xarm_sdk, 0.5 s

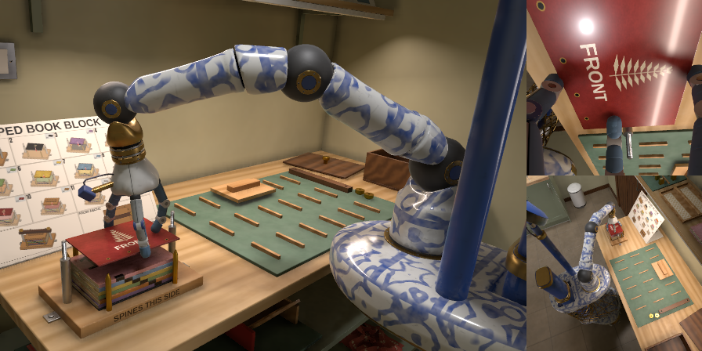R 429 427 124, -5 -21 -98, 80 -59 8, 101, tips 0 -70 150, 78 44 143, -13 8 147. Base. Camera -265 873 508, 64 -71 -31, -72 -69 8
arm.set_servo_cartesian([429.0, 427.3, 123.9, 175.1, 11.3, 52.9])
arm.set_gripper_position(604)
arm.move_thumb(0.0, -69.9, 149.7)
arm.move_index(78.3, 44.5, 143.1)
arm.move_middle(-13.4, 7.7, 146.6)
base.move(0.0, 0.0, 0.0)

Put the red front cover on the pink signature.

arm.set_servo_cartesian([429.0, 428.0, 106.4, 175.3, 10.9, 52.9])
arm.set_gripper_position(511)
arm.move_thumb(0.0, -64.3, 150.7)
arm.move_index(72.1, 37.3, 147.2)
arm.move_middle(-12.8, 7.8, 146.6)
base.move(0.1, 0.0, 0.0)
